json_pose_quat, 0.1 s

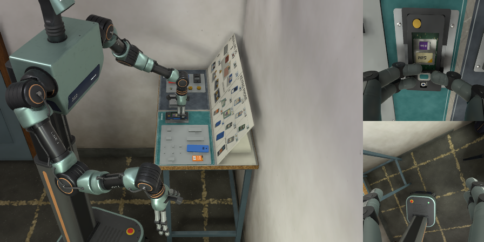R 566 -248 1113, 21 21 -96, 3 -98 -21, 126, tips 0 -75 146, 12 74 147, -12 74 147. L 307 562 845, -2 -3 -100, -33 94 -2, 15, tips 0 19 130, 12 -10 130, -12 -18 131. Base. Camera 895 -1012 2269, -26 70 -66, 94 34 -1
{"right": {"position": [0.566, -0.248, 1.113], "rotation": [0.105, -0.989, -0.006, -0.105], "gripper": 0.126, "thumb": [0.000, -0.075, 0.146], "index": [0.012, 0.074, 0.147], "middle": [-0.012, 0.074, 0.147]}, "left": {"position": [0.307, 0.562, 0.845], "rotation": [0.015, 0.165, -0.986, 0.015], "gripper": 0.015, "thumb": [0.000, 0.019, 0.130], "index": [0.012, -0.010, 0.130], "middle": [-0.012, -0.018, 0.131]}, "base": [0.000, 0.000, 0.000]}

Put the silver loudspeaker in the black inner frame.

{"right": {"position": [0.566, -0.249, 1.113], "rotation": [0.105, -0.989, -0.006, -0.106]}, "left": {"position": [0.307, 0.561, 0.847], "gripper": 0.019, "thumb": [0.000, 0.023, 0.130], "index": [0.012, -0.016, 0.130], "middle": [-0.012, -0.022, 0.131]}}
